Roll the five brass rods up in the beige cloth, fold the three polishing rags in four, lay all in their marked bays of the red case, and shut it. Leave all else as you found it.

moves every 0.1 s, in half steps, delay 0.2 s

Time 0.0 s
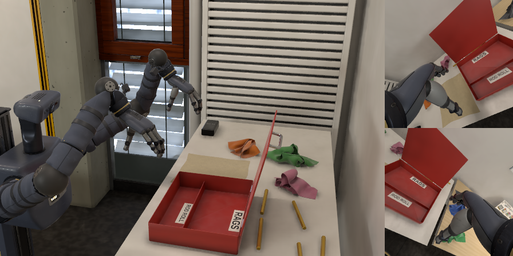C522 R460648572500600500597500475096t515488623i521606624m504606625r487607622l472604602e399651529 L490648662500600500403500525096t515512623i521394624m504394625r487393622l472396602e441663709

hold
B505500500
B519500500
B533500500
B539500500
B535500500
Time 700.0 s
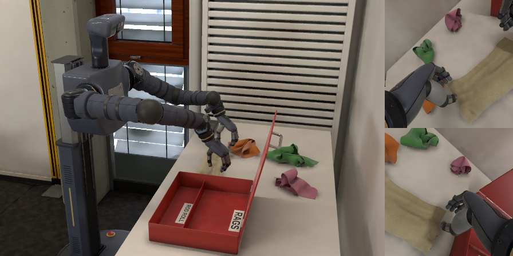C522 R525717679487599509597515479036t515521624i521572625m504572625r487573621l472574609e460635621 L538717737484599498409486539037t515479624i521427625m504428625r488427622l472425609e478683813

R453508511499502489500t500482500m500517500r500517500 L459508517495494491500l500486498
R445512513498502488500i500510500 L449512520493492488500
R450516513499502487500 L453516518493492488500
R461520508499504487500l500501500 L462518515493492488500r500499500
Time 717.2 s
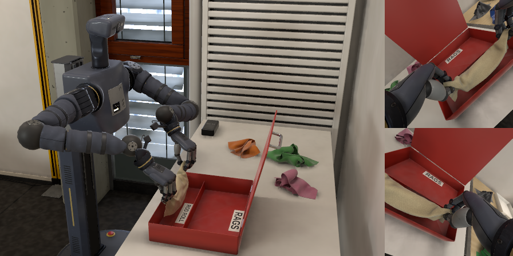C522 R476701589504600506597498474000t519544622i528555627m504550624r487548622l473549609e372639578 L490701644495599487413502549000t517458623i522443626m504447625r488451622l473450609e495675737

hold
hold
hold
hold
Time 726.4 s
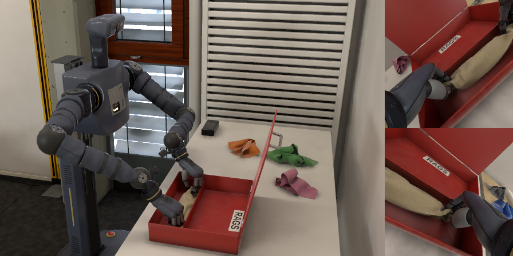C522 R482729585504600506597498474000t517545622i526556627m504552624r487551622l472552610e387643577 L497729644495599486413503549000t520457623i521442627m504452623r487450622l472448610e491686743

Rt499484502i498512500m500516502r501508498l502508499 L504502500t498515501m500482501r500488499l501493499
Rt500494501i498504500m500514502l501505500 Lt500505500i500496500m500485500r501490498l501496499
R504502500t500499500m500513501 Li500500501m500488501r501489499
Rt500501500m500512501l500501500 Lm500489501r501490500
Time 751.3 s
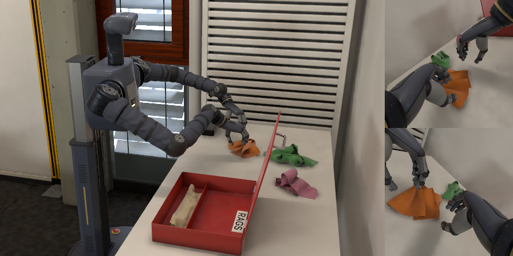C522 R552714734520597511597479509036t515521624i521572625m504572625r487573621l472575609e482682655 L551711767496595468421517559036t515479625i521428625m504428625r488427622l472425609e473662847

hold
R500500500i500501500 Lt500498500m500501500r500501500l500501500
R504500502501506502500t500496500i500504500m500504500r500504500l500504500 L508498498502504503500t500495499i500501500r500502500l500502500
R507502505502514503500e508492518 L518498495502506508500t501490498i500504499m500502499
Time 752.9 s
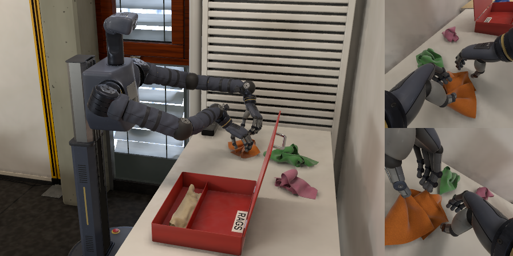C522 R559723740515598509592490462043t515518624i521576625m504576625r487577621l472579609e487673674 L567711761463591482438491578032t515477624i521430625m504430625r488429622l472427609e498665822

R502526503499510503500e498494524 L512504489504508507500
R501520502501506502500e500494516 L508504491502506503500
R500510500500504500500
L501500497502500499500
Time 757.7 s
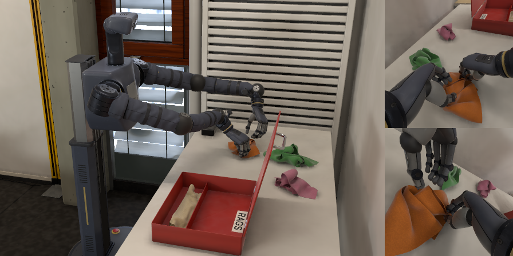C522 R560731741514599508588491454000t515541623i521554625m504554624r487549622l472551609e487670681 L571713757457589488445485582030t515476624i521431625m504430625r488430622l472429609e506663808

L506524490t500506502i500497501m500499501
L501522495500500500500i500497501
L500522496t499508502i500495501m500498501
L500520496
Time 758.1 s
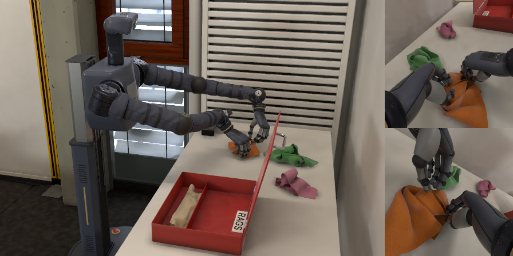C522 R560731741514599508588491454000t515541623i521554625m504554624r487549622l472551609e487670681 L573719755457589488445484582020t516469623i521435625m504432625r488431622l472429609e507665802

L500518496
L499514498
L500510500
L500506500
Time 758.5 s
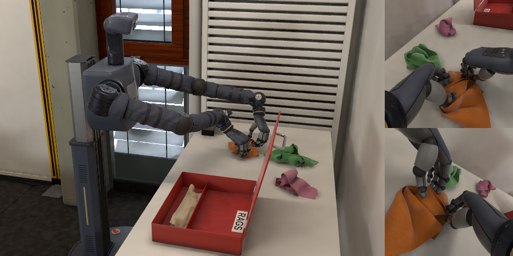C522 R560731741514599508588491454000t515541623i521554625m504554624r487549622l472551609e487670681 L573723754457589488445484582029t515475624i521431625m504431626r488431622l472429609e507667800

hold
hold
hold
Lt500491500i500509500m500509500r500508500l500509500
Lt501492498i500504499m500502499r500506500l500507500
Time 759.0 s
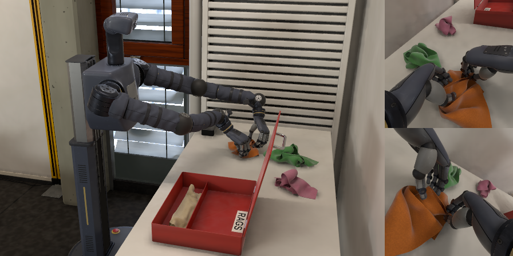C522 R560731741514599508588491454000t515541623i521554625m504554624r487549622l472551609e487670681 L573724754457589488445484582029t515475624i521431625m504431626r488431622l472429609e507667799

L498500501t502476492i500513496m500507497r500506500l501507500
Lt504463483i499519492m500510495r500505500l501505500
Lt504465482i499520492m500512496
L500500500t504475486i499516494
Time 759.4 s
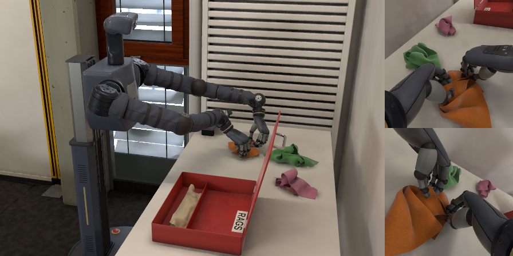C522 R560731741514599508588491454000t515541623i521554625m504554624r487549622l472551609e487670681 L573725754457589488445484582005t516459621i521441623m504437624r488437622l472436609e507667800

L500502500t504475485i499518493r500502500l500502500
Lt504474485i499519493m501508498r500503500l500502500
Li500520492l500502500
Lt505473484i501521491m501509497r500503500l500502500
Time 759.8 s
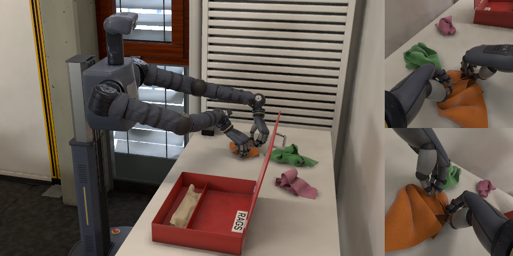C522 R560731741514599508588491454000t515541623i521554625m504554624r487549622l472551609e487670681 L573725754457589488445484582000t516454620i520441624m504442623r488441622l473440609e507667800

Lt504474485i500521492r500503500l500503500
Lt501476487i495518493m500508497
Lt501485493i491512496r500502500l500503500
Lt501489496i492510497m500506499r500502500
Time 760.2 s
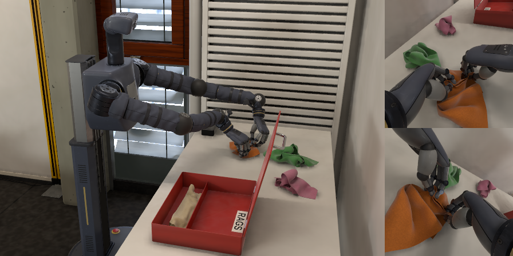C522 R560731741514599508588491454000t515541623i521555625m504554624r487549622l472551609e487670681 L573725754457589488445484582000t518450618i529445624m504443624r488445622l473443609e507667800

Lt502494499i496510497m501505499
Lt502495498r500502500l500501500
Lt502493498i497513496m501506498r500502500l500502500
Lt502493497
Li497513495
Lt502492496i498514495m501507497r500502500l500501500
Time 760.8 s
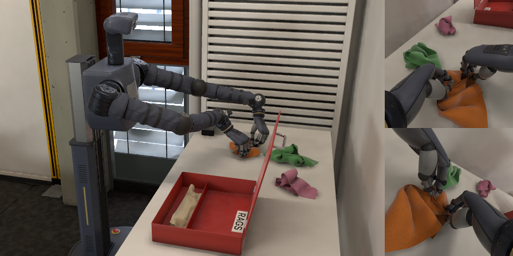C522 R560731741514599508588491454000t515541623i521555625m504554624r487549622l472551609e487670681 L573725754457589488445484582000t515450620i523442626m503443625r488448622l472446609e507667800

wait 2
R499492498503496501500 L498496501499500498500
R499482498504494502500 L498490501496498498500
R499468494506490503500 L497484502493496495500
R496458493508486502500 L494476501492496493500
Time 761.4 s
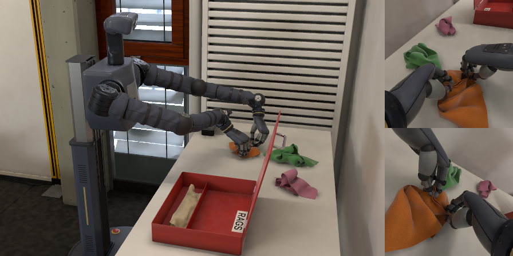C522 R560730741513599510589492455000t515541623i521555626m504554624r487549622l472551609e488670680 L573724754457590487445485582000t515451620i523442626m503444626r488450622l472448609e507668800

R497454490510486501500 L490470503491496492500
R494452490511486503500e513464446 L489468501491496492500
R493452488511486503500i499488495 L489466504490496494500
R493450488508486502500 L488462502489494493500
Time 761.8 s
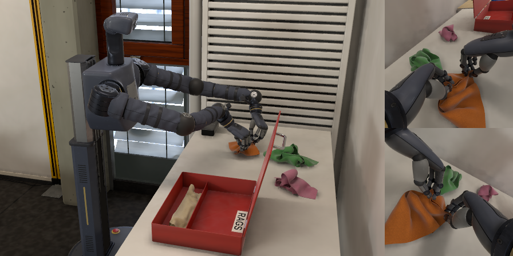C522 R560721739510598517593497464000t515542623i521555626m504554624r487549622l472551609e490667672 L571719754463591480442494581000t515451620i523442626m503444626r488450622l472448609e503669808

R489448485505486497500 L487456501492490491500e474490552
R487442485502488492500 L483450498494486490500
R483438482502488487500 L476442495494484490500
R478434478502488487500 L472438491494484490500
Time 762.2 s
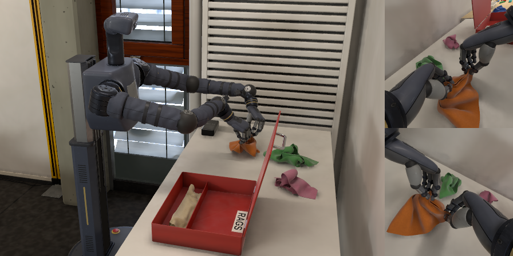C522 R558710737509597524596497474000t516543623i522557626m504554624r487549622l472551609e492660661 L569710754470591472437503578000t515451620i523442626m503444626r488450622l472448609e499668818

R477436476500488488500 L470434487494484490500
R478436473500490488500 L468432484496484489500
R475438473502490487500 L468434481496484489500
R474440471502488487500 L470438480494484490500
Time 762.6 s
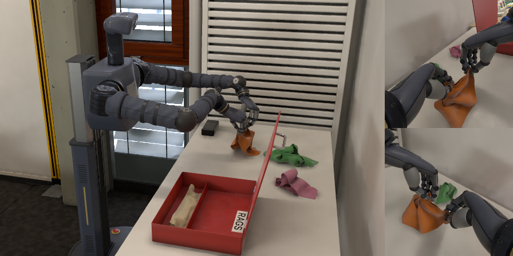C522 R553696733516595525598488482000t516543623i522557626m504554624r487549622l472551609e491654651 L562696751481592465429512569000t515451620i523442626m503444626r488450622l472448609e492665830

R477444467500490488500 L469444478495486491500
R476450466500494491500 L470450476496488493500
R475452464499494494500 L472454472496490493500e498480508
R475454461500494496500 L472454468496490493500e502482503
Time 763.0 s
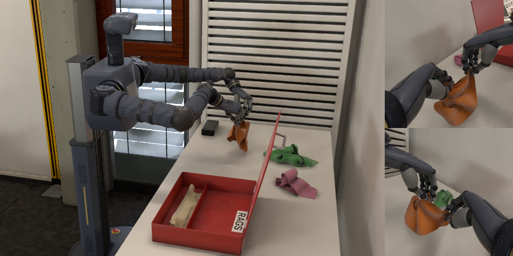C522 R548683727523593528597479489000t516543623i522557626m504554624r487549622l472551609e489648640 L556683746492591460423520561000t515451620i523442626m503444626r488450622l472448609e487661836

R475454457501496495500 L470456464497490495500e506486499
R473456453500496493500 L468458461497490495500
R471460450499496494500 L468460456497490495500
R472460447499496494500 L468460452497490495500
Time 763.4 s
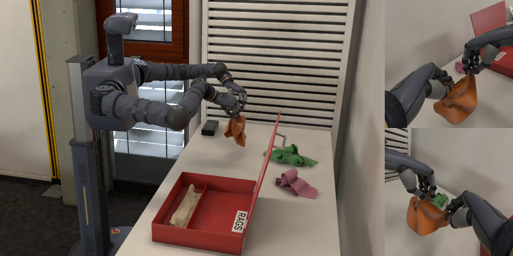C522 R543673719527592529596474493000t516543623i522557626m504554624r487549622l472551609e485644629 L549673738499590457420525554000t515451620i523442626m503444626r488450622l472448609e487657837

R470462443501496495500 L468464449499490494500
R470466443501494495500 L468466449499490494500
R475474452500496496500 L475474457498492497500
R482482464500498496500 L482482469498494497500
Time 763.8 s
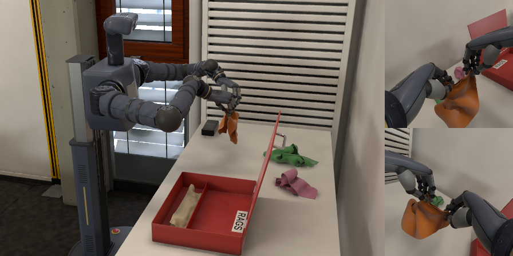C522 R536665707530591530595470496000t516543623i522557626m504554624r487549622l472551609e477640618 L542665727506589455418530548000t515451620i523442626m503444626r488450622l472448609e492656833

R492490482 L492490486
L501498497
hold
hold
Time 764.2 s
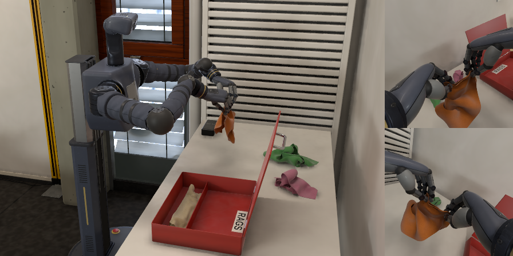C522 R533661701532590531594467498000t516543623i522557626m504554624r487549622l472551609e471639610 L538661721509588454417533545000t515451620i523442626m503444626r488450622l472448609e496656828

hold
hold
hold
hold
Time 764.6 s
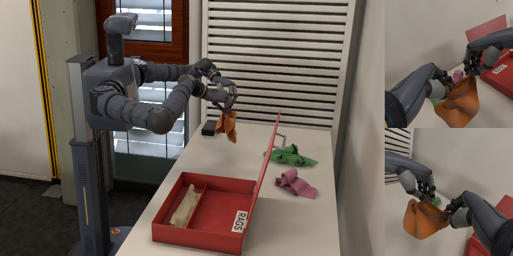C522 R533661701532590531594467498000t516543623i522557626m504554624r487549622l472551609e471639610 L538661721509588454417533545000t515451620i523442626m503444626r488450622l472448609e496656828

hold
hold
hold
hold
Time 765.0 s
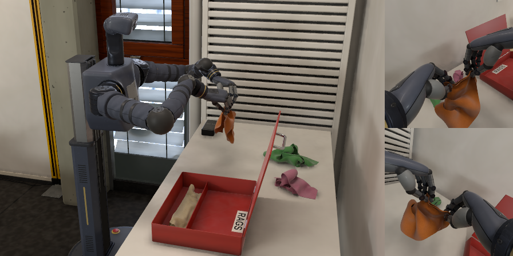C522 R533661701532590530594467498000t516543623i522557626m504554624r487549622l472551609e471639610 L538661721509588454417533545000t515451620i523442626m503444626r488450622l472448609e496656828

hold
R502456499 L502458503
R502412499 L502414503
R499394498 L501396502
